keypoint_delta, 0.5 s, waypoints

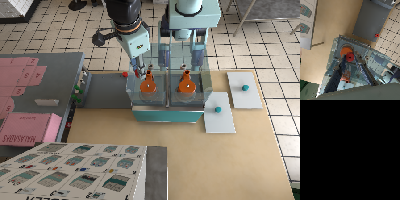R -72 420 309, 0 100 0, -53 0 85, 30. Base. Camera 780, -7 91 41, 100 7 0

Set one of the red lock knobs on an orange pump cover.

R523545489490500527513500470 B500500500
